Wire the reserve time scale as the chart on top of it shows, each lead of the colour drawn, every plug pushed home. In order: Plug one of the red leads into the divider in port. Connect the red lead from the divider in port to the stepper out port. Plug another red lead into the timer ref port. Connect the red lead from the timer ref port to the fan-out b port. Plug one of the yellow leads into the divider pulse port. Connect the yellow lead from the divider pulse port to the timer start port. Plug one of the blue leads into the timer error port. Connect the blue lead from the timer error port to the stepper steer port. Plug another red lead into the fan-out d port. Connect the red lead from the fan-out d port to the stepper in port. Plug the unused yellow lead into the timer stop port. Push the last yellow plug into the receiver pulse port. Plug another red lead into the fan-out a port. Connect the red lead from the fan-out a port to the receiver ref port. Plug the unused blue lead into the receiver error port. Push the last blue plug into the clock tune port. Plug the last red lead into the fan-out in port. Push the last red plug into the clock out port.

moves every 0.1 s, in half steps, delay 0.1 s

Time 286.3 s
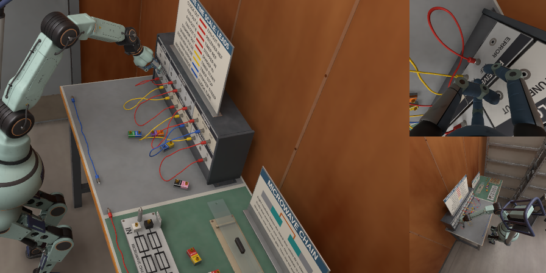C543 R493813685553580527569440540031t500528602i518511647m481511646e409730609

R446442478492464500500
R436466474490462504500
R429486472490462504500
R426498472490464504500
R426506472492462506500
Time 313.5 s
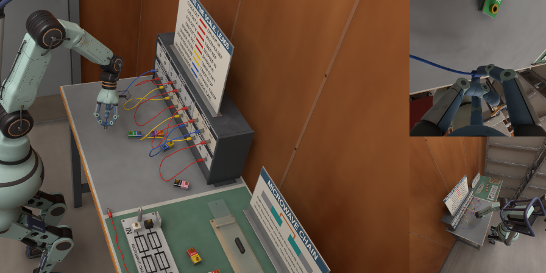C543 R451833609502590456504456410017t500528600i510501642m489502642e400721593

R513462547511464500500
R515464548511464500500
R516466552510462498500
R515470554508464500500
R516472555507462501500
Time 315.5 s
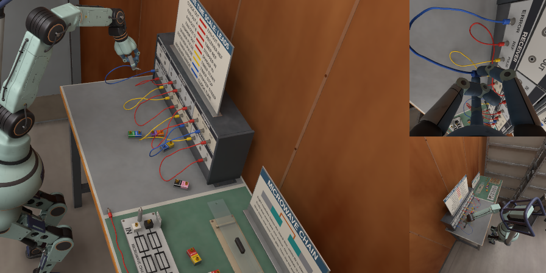C543 R471803674538592505592462488017t500528600i510501642m489502642e399723602

R527484569497464489500
R533490566496464487500
R540498562496466487500
R544510546496474490500
R546516531496482493500
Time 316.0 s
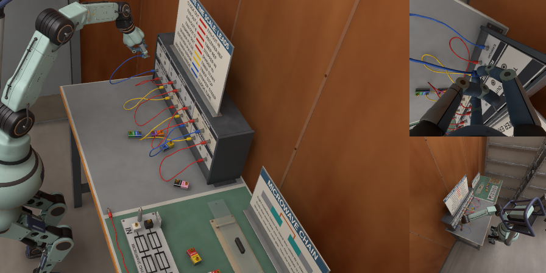C543 R480800692544589515586454521017t500528600i510501642m489502642e405729612

R538512518496490496500
R527506510
R513502504
hold
hold
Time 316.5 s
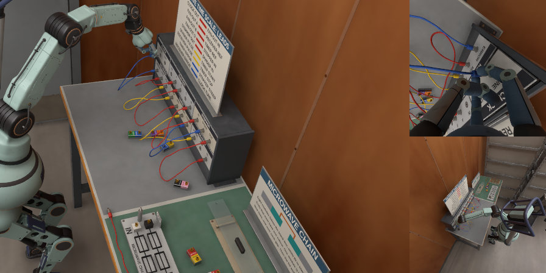C543 R489803697545588516582452530017t500528600i510501642m489502642e410735618

hold
hold
hold
R504498504501500501500
R509498506501498504500
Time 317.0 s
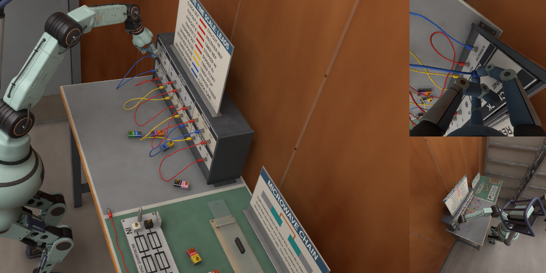C543 R489803697546588516582452530017t500528600i510501642m489502642e410735618

R511498506
R513500504
R511500506
R511500506
R513500507500500500500
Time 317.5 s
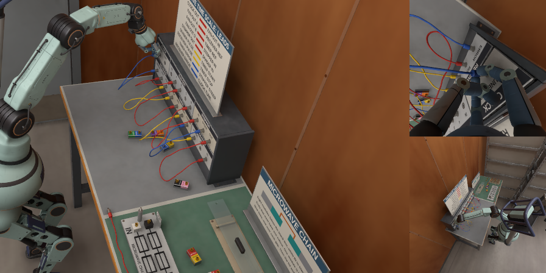C543 R491802698544588517583453530017t500528600i510500642m489501642e412737619

R516502507
hold
R509502503500500500500
Rt500500502
hold
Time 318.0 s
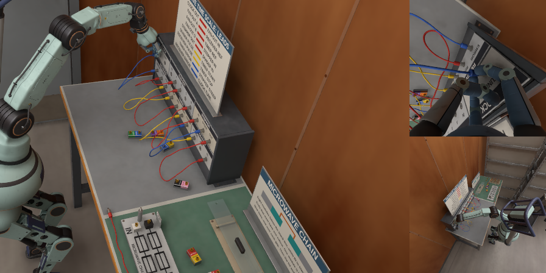C543 R493802699543589517583454530018t500528600i510496641m489497641e413739621

hold
Rt500500499
Rt500500498
R509502503
R511502506
R514502506
R516502507
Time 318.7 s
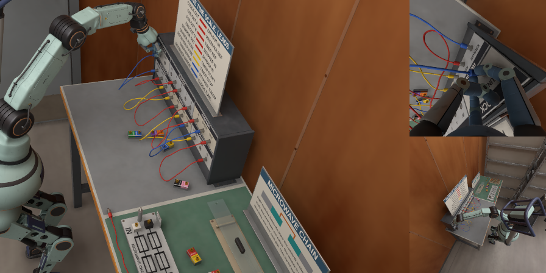C543 R493802699543589517583454531018t500528600i510496640m489496640e413739621

R514502506
hold
hold
R513506504
R516506504
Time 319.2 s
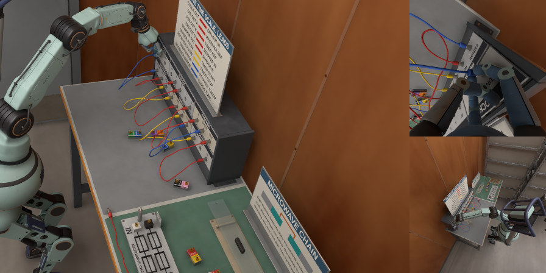C543 R494802700543589517583454531019t500528600i510493640m489494639e414740622

R518506504
R518504507
R514502506
R517500506t500499498
Rt500498496
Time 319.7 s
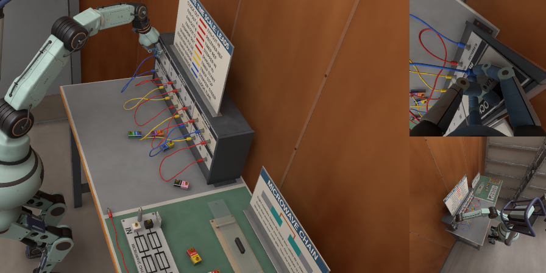C543 R495802700543589517583454531019t500528600i510493640m489494639e415741622

R514502506t500498496
R506502500t500499499
R496504496t500502505
R491504494
R489504494
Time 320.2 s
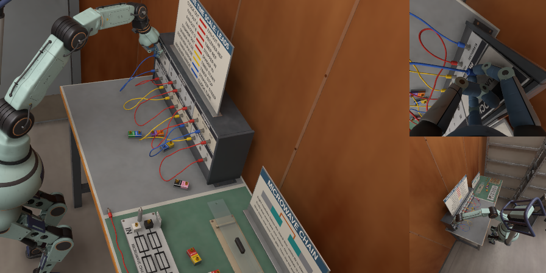C543 R495802700543589517583454530017t500526598i511494640m490495640e414740622

R493502496
hold
hold
Ri500503498m498503499
Rt500500501i508505499m492505499
Ri509504499m491504499
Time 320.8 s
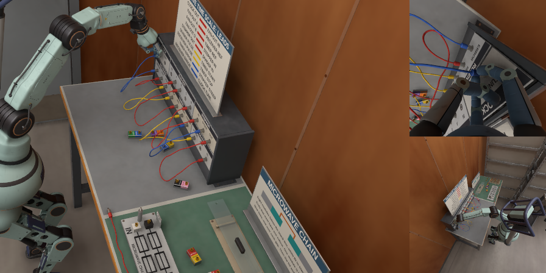C543 R493803699543589517583454530018t500528601i512501641m489502641e413739620

Ri509504498m491504498
Ri507506503m493506504
Ri502506505m498505505
Rt500500499i497504504m503503504
Rt500500498i497502503m503501503
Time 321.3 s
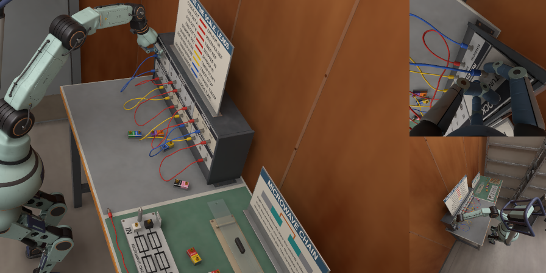C543 R493803699543589517583453530034t500528602i522509644m479510644e413739620

Rt500500499
Ri499501502
hold
Rt500500501
R499498499t500500502
R491484497
R482468493
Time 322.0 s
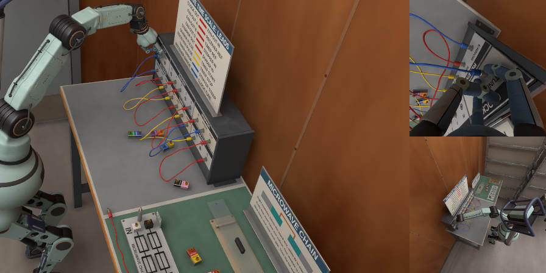C543 R493802699543589517583454530031t500528602i518511647m481510646e413738620

R469454483497492500500
R462448471493482501500
R467456442486474503500
R479468418479472504500
R489478403477472506500
